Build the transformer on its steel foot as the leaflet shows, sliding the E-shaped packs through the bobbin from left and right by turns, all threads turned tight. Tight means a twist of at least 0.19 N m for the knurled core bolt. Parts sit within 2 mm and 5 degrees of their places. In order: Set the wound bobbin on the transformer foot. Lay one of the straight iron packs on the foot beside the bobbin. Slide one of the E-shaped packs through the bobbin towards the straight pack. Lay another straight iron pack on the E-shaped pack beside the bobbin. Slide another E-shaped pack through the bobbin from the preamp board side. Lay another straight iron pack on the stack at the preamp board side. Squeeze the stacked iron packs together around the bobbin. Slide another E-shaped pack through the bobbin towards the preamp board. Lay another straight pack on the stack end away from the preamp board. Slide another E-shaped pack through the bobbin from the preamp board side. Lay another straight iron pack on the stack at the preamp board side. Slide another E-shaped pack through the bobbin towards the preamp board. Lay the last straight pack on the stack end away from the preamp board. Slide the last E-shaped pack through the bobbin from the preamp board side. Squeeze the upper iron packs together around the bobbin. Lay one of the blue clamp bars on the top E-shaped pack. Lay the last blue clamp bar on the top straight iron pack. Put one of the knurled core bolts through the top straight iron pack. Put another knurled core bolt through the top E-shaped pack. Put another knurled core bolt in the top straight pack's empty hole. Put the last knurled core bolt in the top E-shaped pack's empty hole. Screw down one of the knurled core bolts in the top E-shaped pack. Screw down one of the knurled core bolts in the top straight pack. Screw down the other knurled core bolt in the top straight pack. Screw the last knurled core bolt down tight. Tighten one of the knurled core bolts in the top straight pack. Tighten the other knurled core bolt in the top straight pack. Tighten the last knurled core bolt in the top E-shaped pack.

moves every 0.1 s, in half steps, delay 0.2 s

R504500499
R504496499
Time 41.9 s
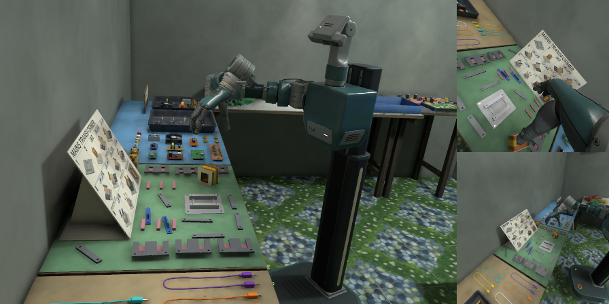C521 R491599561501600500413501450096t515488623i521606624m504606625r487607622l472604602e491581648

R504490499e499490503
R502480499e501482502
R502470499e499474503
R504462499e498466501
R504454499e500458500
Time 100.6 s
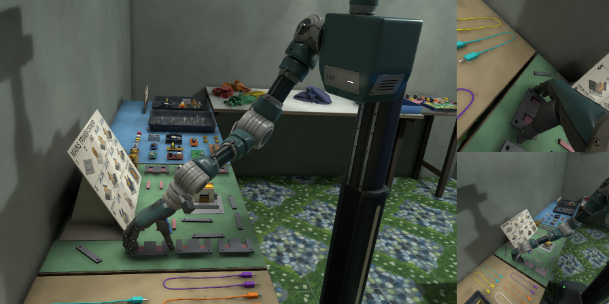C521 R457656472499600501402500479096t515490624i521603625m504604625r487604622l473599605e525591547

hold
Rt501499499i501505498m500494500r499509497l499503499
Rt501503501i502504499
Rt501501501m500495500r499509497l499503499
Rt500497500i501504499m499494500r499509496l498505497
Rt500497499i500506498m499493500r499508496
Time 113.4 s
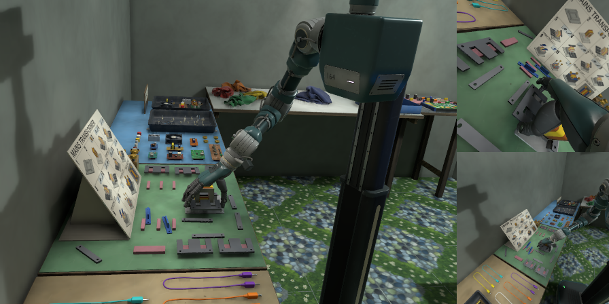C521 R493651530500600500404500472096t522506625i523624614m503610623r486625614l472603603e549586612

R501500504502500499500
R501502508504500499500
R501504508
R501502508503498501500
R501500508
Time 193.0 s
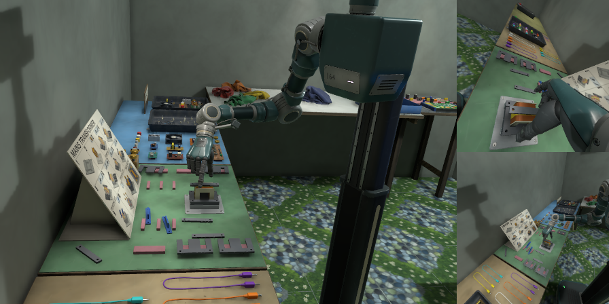C521 R489636546511599488472491404069t517490624i515605624m506543574r490540566l479539560e558588613

R503496501490546489500
R503496501491546488500
R503496501491546486500
R503496501491546486500
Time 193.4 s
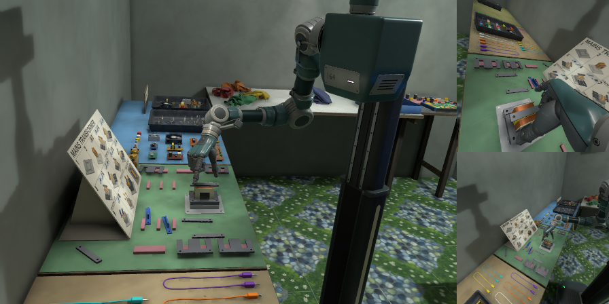C521 R489635546514596476441489420071t515488623i516606624m506543574r490540566l479539560e569590608

R503496501489548487500
R504496501489548487500
R504496501491546488500e544506469
R504496501494540489500e529498492
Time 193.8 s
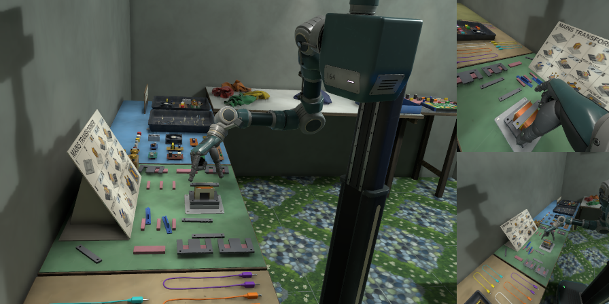C521 R489634546513592464416491447071t515488623i516606624m506543574r490540566l479539560e579593602

R502498499495530491500e516492509
R502500499496518495500e509492512
hold
hold
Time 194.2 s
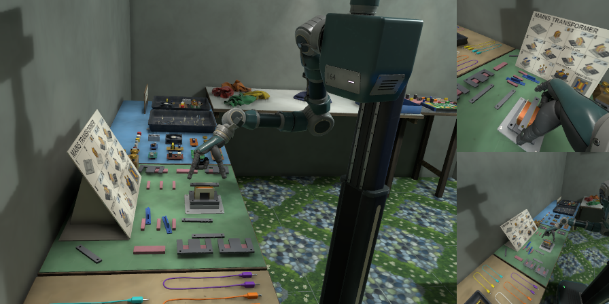C521 R489633546509589456404496471071t515488623i516606624m506543574r490540566l479539560e586593599

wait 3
R499498498
hold
R501500497
hold
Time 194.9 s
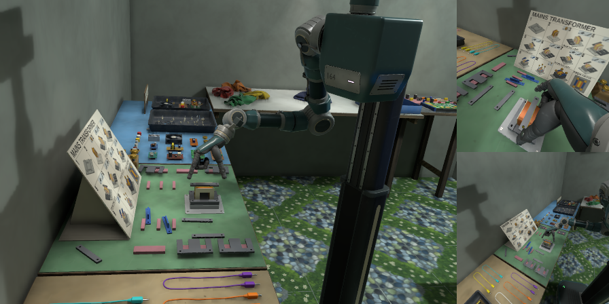C521 R489633546509589456404496473071t515488623i516606624m506543574r490540566l479539560e586593599

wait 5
Rm500500502
Ri503500500m499502515
Ri506500500m498514536
Ri507501500m499545545
Ri505501500m501559532
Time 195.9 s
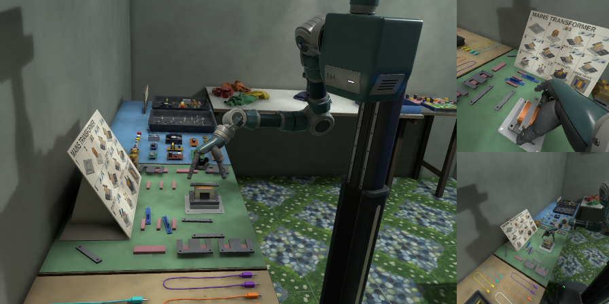C521 R489634546509589456404496472071t515488623i517605624m506543585r490540566l479539560e586593599

Rm502540514
Rm501522501
hold
Rm500505499
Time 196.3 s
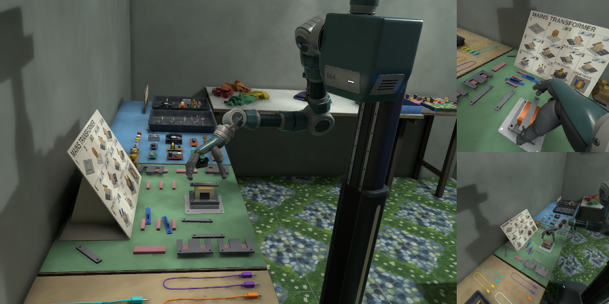C521 R489634546509589456404496472096t515488623i524606624m506600626r490540566l479539560e586593599

hold
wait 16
R499516498500504500500
R499532496498508501500e504500499
R499532496e500496511
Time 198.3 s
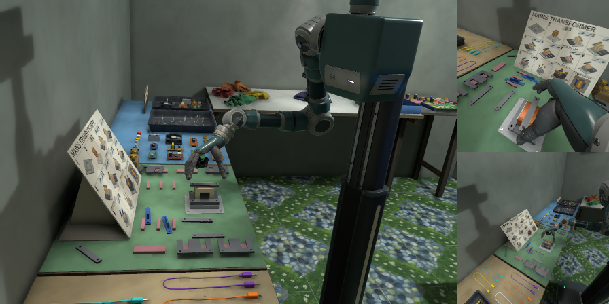C521 R489634546509589456404496472096t515488623i524606624m506606625r490540566l479539560e586593599

R500524500501504502500e495494517
R502514499
R502504499500500500500
R501500497
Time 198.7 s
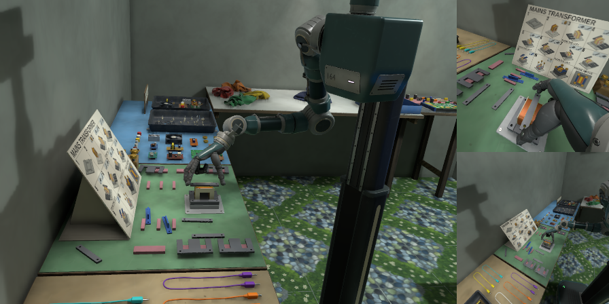C521 R488640546507589455403496476096t515488623i524606624m506606625r490540566l479539560e586592600

hold
hold
hold
hold
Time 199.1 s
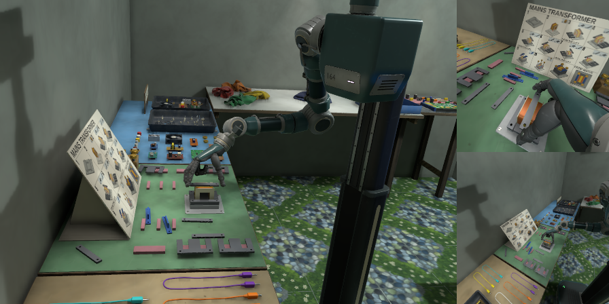C521 R488640546507589455403496477096t515488623i524606624m506606625r490540566l479539560e586592601

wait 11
Rt500507502i500492502m500497500
Rt500509502i500490502m500492500
Rt500508501i500492501m500495500
Rt500501500i500499500m501500500
Rt500504501i500501500m500498500l500500499
Rt500509502i500498501m500495501r500500497l500500497
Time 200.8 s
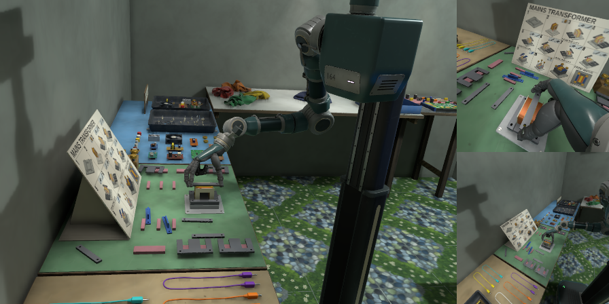C521 R489640546507589455403496477090t515494624i524596626m506603625r490540566l479539560e586592601

Rt500512502i500496501m500493501
Rt500510502r500500497l501500497
Ri500498500m500491500r500500497l501501498
Rl501501498
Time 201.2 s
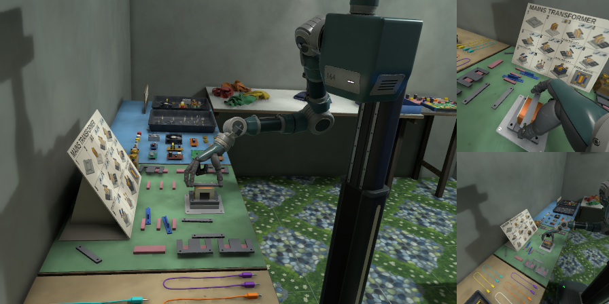C521 R489640546507589455403496477087t515497625i524594627m506604625r491540563l479539557e586592601

Rr500500497l500500498
R502498499m500491501l500500498
R501490504t499508501r499500497l500500498
R498482513
R496486531500502500500r500501498l500501498
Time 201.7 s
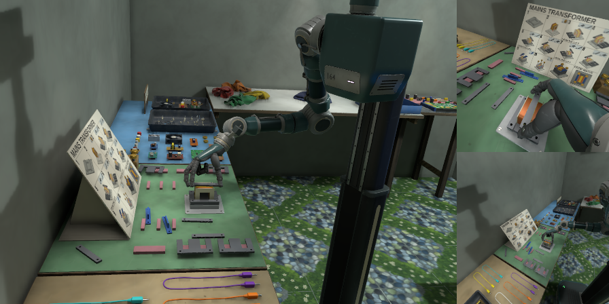C521 R489640546507589455403496476087t515497625i524593626m506604625r491540559l479540553e586592601

R495496544
R498514541
R498528529m500490501r499502499l500501499
R499538509
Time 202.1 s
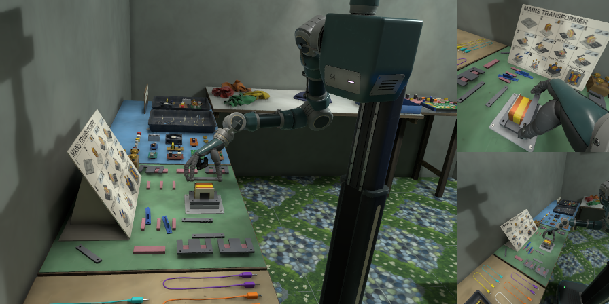C521 R488638553507589455403496477087t515497625i524593626m506604625r491541557l478541551e586590605

R502544495
R503538490
R502526493
R502512495
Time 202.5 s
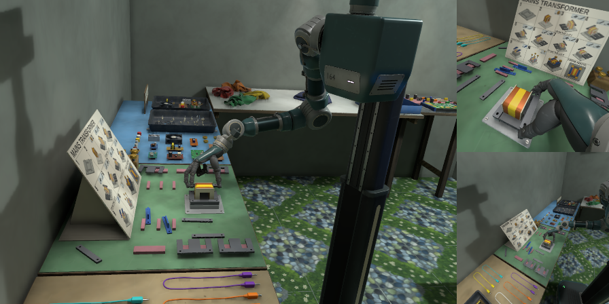C521 R488647555507589455403496477087t515497625i524593626m506603625r490542556l478542551e585589606

hold
hold
hold
hold
hold
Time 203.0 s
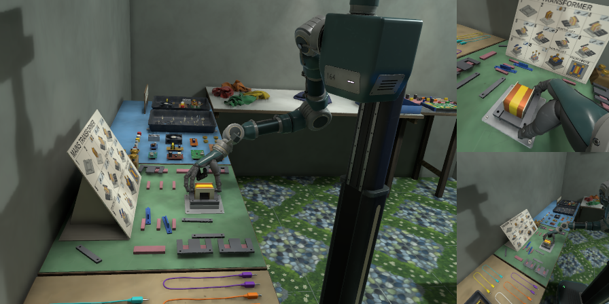C521 R488649554507589455403496477087t515497625i524593626m506603625r490542556l478542551e584590605

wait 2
R501500496
R500502494
R501504496
R501504497
R501504497
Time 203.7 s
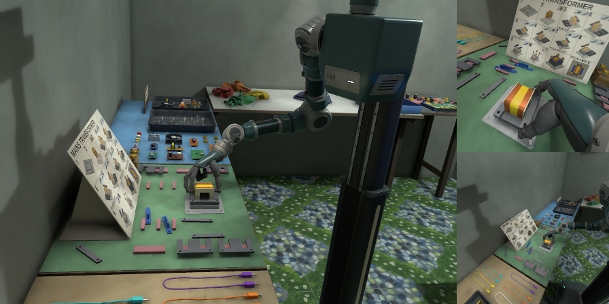C521 R488650554507589455403496477087t515497625i524593626m506603625r490542556l478542551e584590605

hold
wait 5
Rt499504501m501495501
Rt500501500m500499500
Rt500499500i500501500m500501500
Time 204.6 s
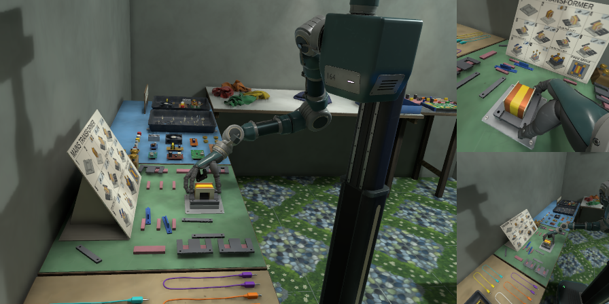C521 R488650554507589455403496477087t515497625i524593626m506603625r490542556l478542551e584591605

Rt500499500i500502500m500501500
Rt500498500i500503500m500502500
Rt500498499i500503500
Rt500496499i500507499r500498502l500499501
Rt500495498i500508498r500498506l501498505
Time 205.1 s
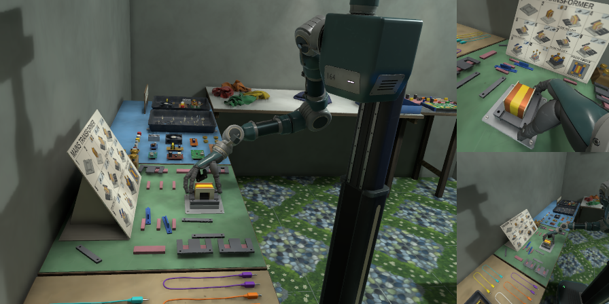C521 R488650554507589455403496477092t515494625i524596626m506606625r490542556l478542551e584591605

Rt500496499l500498504
Ri500503499l501498504
Rt500499500r500500502l501498503
Rr500500502l501499503
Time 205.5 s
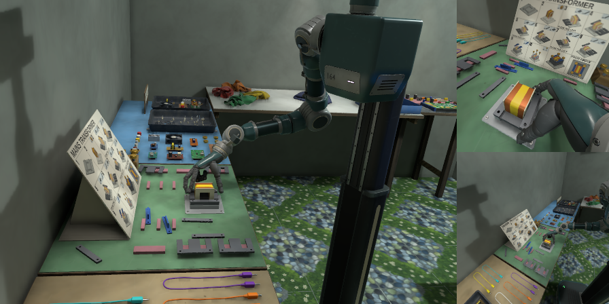C521 R488650554507589455403496477096t515489623i523602626m506606625r490540561l478540555e584591605

Rr500500502
Rr500500502
Rr500500502l500500501
hold
Rr500500501l500501501
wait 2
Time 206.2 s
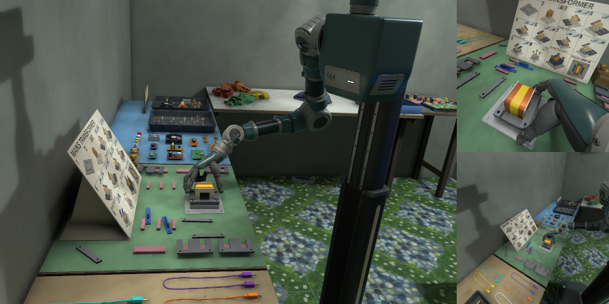C521 R488650554507589455403496477096t515488623i524606624m506606625r490540566l479539559e584591605

R500486506
R498470513
R498456518
R500450517e504488516
R498454513
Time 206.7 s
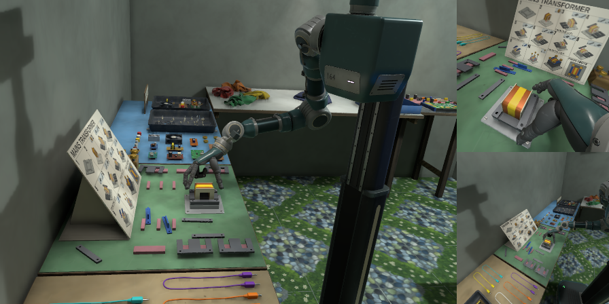C521 R487646556507589455403496477096t515488623i524606624m506606625r490540566l479539559e584590606

R499466509
R499482503
hold
hold
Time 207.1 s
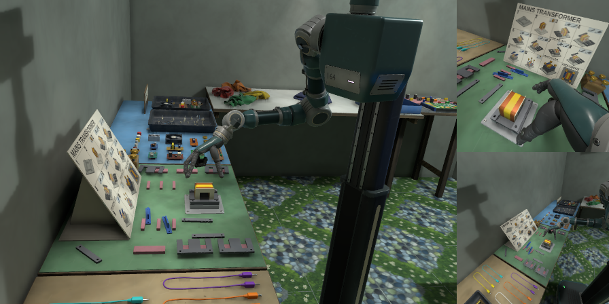C521 R487638559507589455403496477096t515488623i524606624m506606625r490540566l479539559e585587609

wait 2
R502500499i499500500r500499505l501499501
Ri498500500m499500500r499501525l502497513
Ri498500500m498500500r498527550l499509538
Ri498500500r497559548l493541546
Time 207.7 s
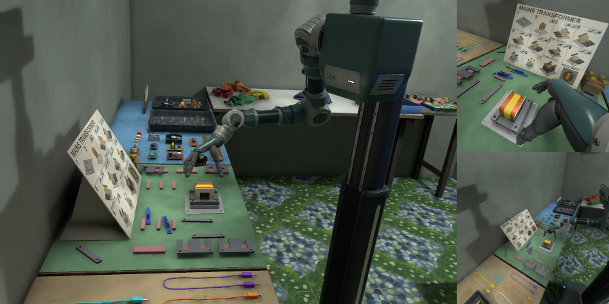C521 R487638559507589455403496477096t515488623i523606624m506606625r490539570l479538561e585587609

Rr499558527l492564526
Rr500539504l492552504
Rr500517498l500523495
Rl501507497
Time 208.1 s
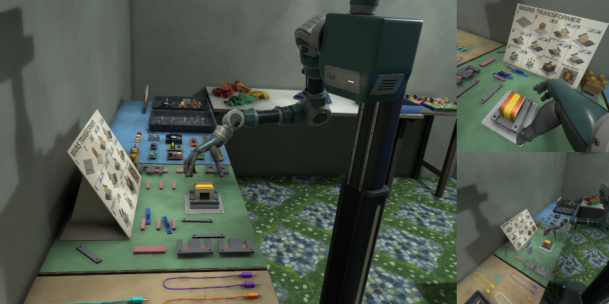C521 R487638559507589455403496477096t515488623i521606624m504606625r488596624l472588608e585587609

R501498496503492501500l501505497
R501498491505478507500l500504498
R502498487508464510500
R501496485510454511500
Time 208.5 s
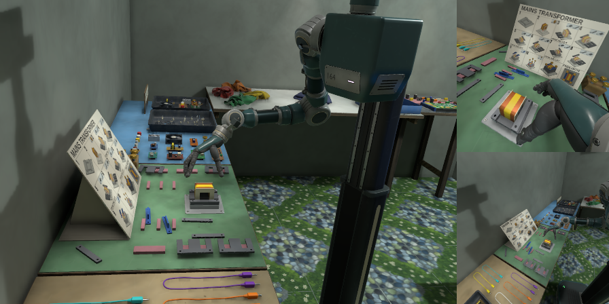C521 R487638558508590456404495473096t515488623i521606624m504606625r487607622l472603603e585587610

R502494482511450513500
R503496480512448515500e447482530
R505496479512448515500e446486522
R503494480512446515500e443486519
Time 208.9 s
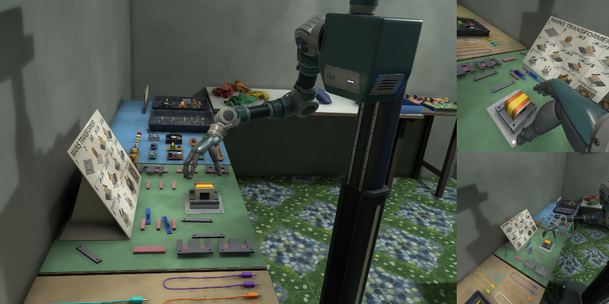C521 R487637556513593467419490442096t515488623i521606624m504606625r487607622l472604602e575582619

R504496482512446515500
R504496482511448513500
R506496481511448513500
R506496481512448515500
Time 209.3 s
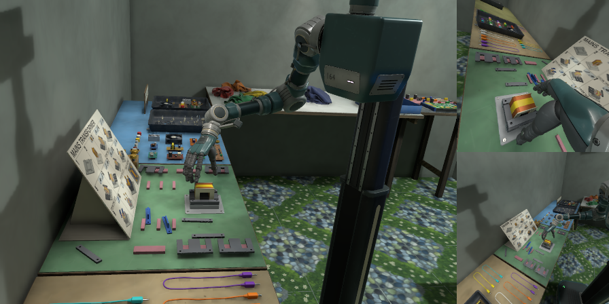C521 R488637552513597480450489414096t515488623i521606624m504606625r487607622l472604602e563579623

R507498483512448515500
R507498483511450513500
R507502483510454511500
R507508485509458512500
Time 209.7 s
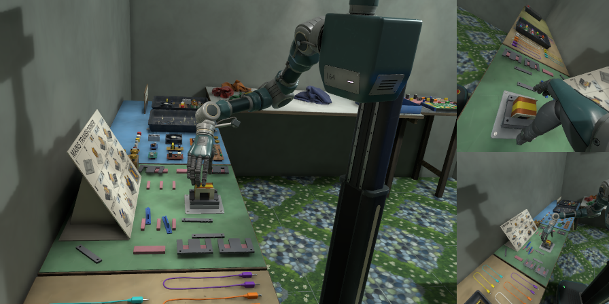C521 R489636549507599493488494401096t515488623i521606624m504606625r487607622l472604602e551576624

R507522489505468509500
R504540494
R503548497501496502500
R504544499
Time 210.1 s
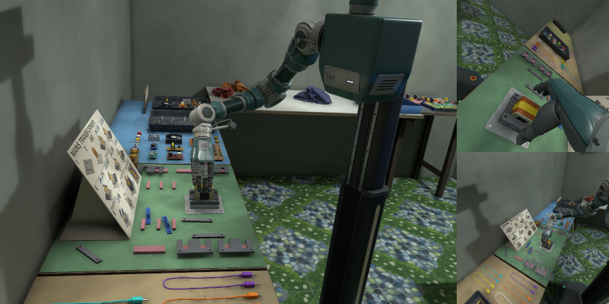C521 R490640547501600499516499401096t515488623i521606624m504606625r487607622l472604602e543576622

R502530499
R502514499
hold
hold
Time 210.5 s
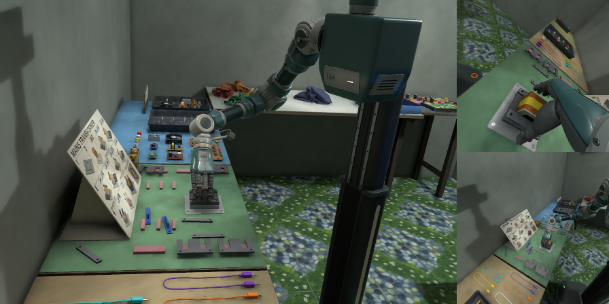C521 R490648547501600499516499401096t515488623i521606624m504606625r487607622l472604602e544579619

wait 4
R503498501
hold
hold
hold
R504508499
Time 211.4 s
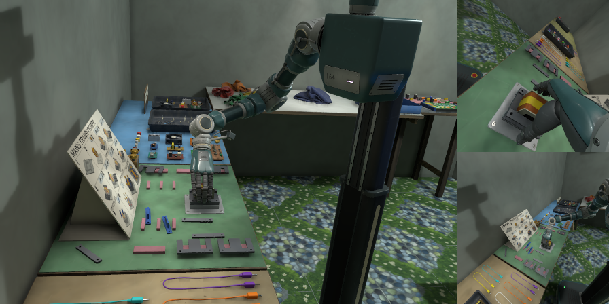C521 R490648547501600499516499401096t515488623i521606624m504606625r487607622l472604602e544579619

R504516501
R504520501
R503518501500502500500
hold
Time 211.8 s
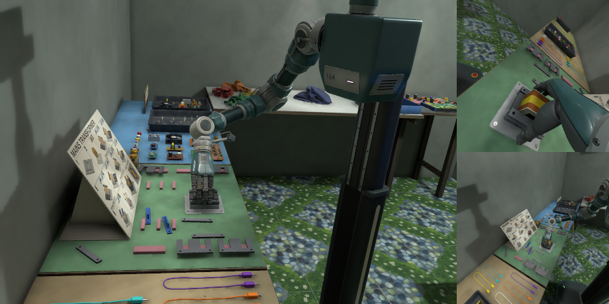C521 R490651548501600499516499401096t515488623i521606624m504606625r487607622l472604602e544580618

R502502499
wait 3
Rt500505501i500495501m500494500r500494500l500496502
R503498497t500510501i500489501m500488500r500489500l500492504
Rt500512501i500488501m500488500r500489500l500493504
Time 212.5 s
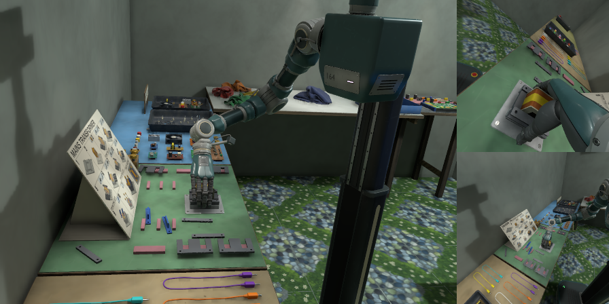C521 R490653548501600499515499401096t515488623i521605624m504606625r487607622l472604602e544581617

Rt500513500i500488500m500488500r500489500l500495502
Rt500503500i500499500m500499500r500494500l500495502
Rt500503501i500499501m500500501r501500500
Rt500506501i500497501m500499500r500499500
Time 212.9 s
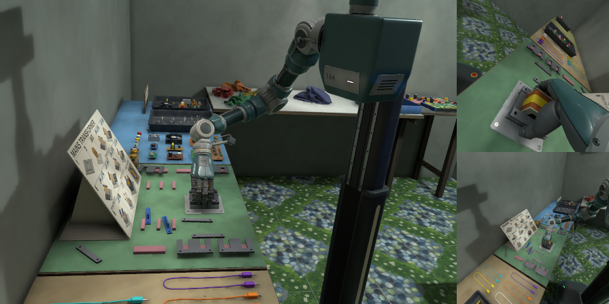C521 R490653547501600499515499401077t515501624i521594625m504594625r487593622l472595607e544581617

Rt500511501i500494501
Rt500509501m500497500r500498500
Rt500510500i500492500m500495500l500498501
hold
hold
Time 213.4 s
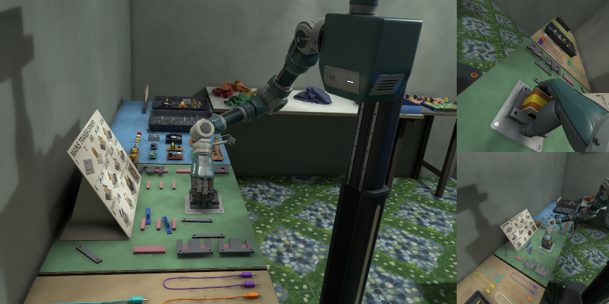C521 R490653547501600499515499401076t515504625i521594626m504595625r488595622l472593608e544581617

hold
Rr500497500
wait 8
Rt501508501i500493501m500496500
Rt500504500i500497500m500498500r500499500
Rt500499500i500501500m500501500r500501500
Rl500501500
Rt500498500i500501500m500502500r500502500l500502499
Rt500498500i500502500m500502500r500502500l500503499
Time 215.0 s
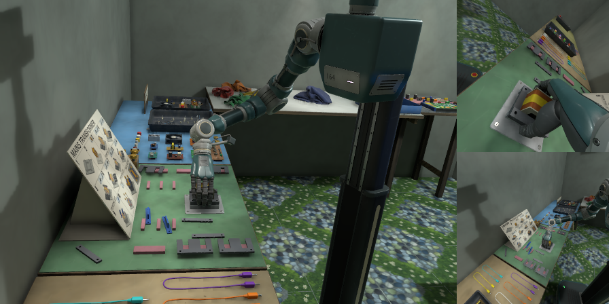C521 R490653547501600499515499401078t515502625i521596625m504596625r488595621l472591609e544581617

Rt500496500i500504500m500504500r500504500l500504498
Rt500490499i500505500m500509500r500508500l500510496
Rt500489498i500505500r500509500
Rt500492499i500505500
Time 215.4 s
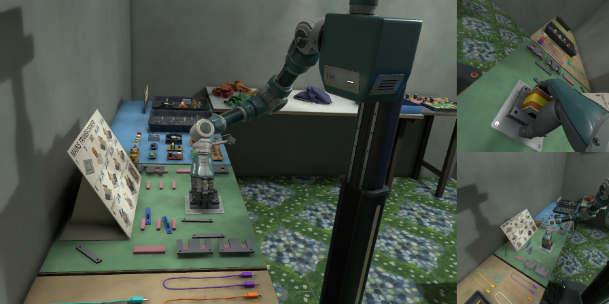C521 R490653548501600499515499401086t515499625i521600625m504600625r487599621l472593608e544581617

Rt500496499i500503499l499507496
Rt500498500
hold
hold
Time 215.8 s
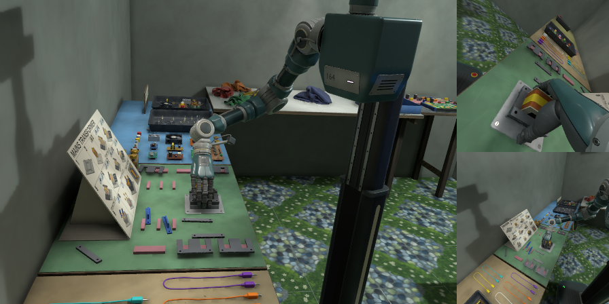C521 R490653548501600499515499401096t515489623i521603625m504606625r487607621l472601604e544581617

hold
hold
R502476499t500502501i500502500r500497500l500501499
R502452499t500506502i500499500m500499500
R502438499t500501501i500501500m500498500
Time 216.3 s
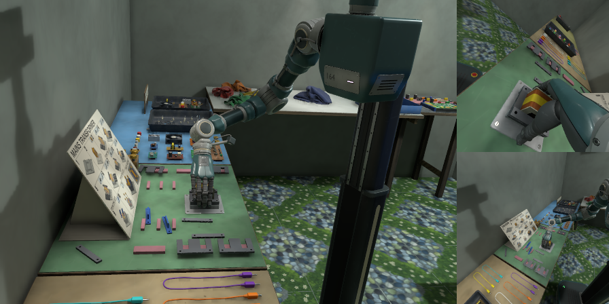C521 R490653547501600499515499401096t515488623i521602625m504606625r487607621l472601604e544581617

R503436497500502500500e498482518
R501446474500516500500
R501460444500534500500
R501480415500552500500
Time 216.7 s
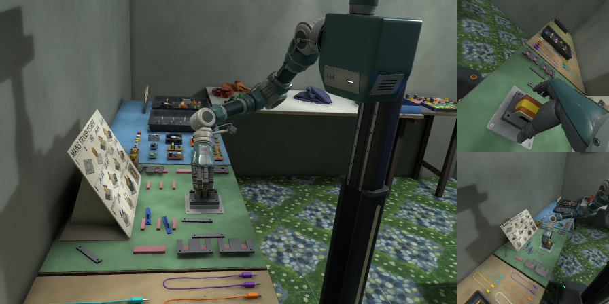C521 R490641547501600499515499401096t515490624i521603625m504604625r487604622l473599605e544577622

R498494394500566500500e530566432
R496500384500572500500e543582401
R496500382501574502500e551582375
R498502384501574502500e558574356
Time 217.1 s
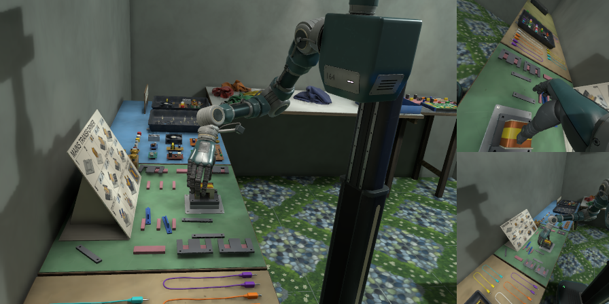C521 R489636531501600500479500402096t515490623i521604625m504604625r487604622l473599605e548585613

R497506386501574502500e549556353
R497520386501574502500e521534369
R498532388501572502500e493518388
R500544400501562502500e477506406
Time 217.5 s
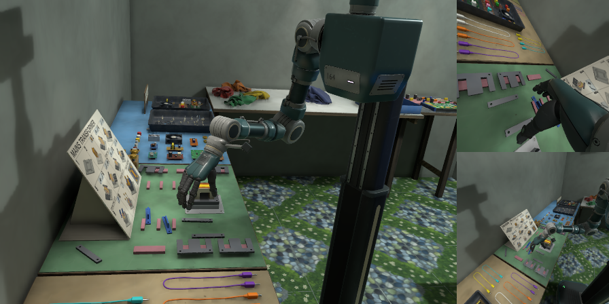C521 R488636506501600500431500428096t515490623i521604625m504604625r487604622l473599605e558600584

R501548415501552502500e469498422
R502538440500538500500e469496443
R501524461498524501500e474496465
R502512482498512501500e486498484
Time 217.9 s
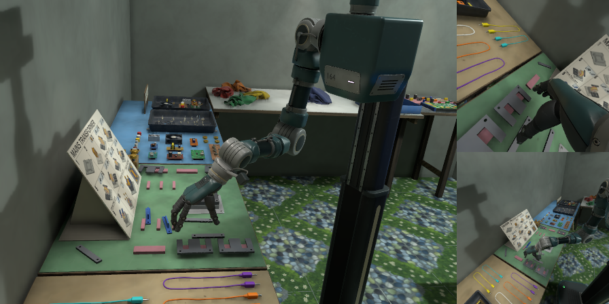C521 R487645485500600501406501467096t515490623i521604625m504604625r487604621l473599605e554602563

hold
hold
hold
hold
